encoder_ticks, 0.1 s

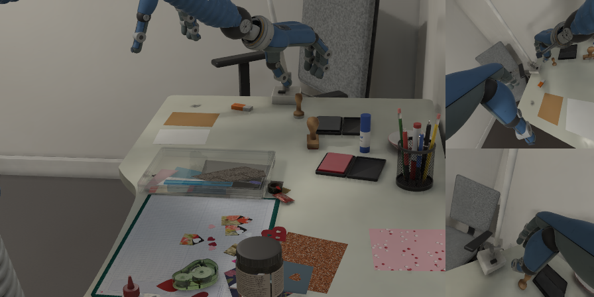R joints 94 -20 -21 41 30 4 11, 1054 -66 861, 38 15 -91, 92 -14 36, 54, tips 27 35 198, 37 115 199, 7 115 200, -22 113 194. L joints 137 -4 11 101 78 10 -72, 761 150 972, 0 0 -100, -100 0 0, 154, tips 26 17 196, 37 -167 199, 7 -168 200, -22 -169 194. Torso joints 280. Camera -227 -1596 1520, 51 76 -41, 82 -57 -5
3117,1820,1811,2518,2387,2095,2169,54,27,35,198,37,115,199,7,115,200,-22,113,194,3602,2001,2174,3203,2935,2167,1229,154,26,17,196,37,-167,199,7,-168,200,-22,-169,194,280

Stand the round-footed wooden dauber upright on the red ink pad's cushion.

3179,1854,1906,2585,2303,2076,2111,47,27,38,198,37,111,199,7,112,200,-22,111,194,3602,2002,2174,3203,2933,2168,1230,154,26,17,196,37,-167,199,7,-168,200,-22,-169,194,280
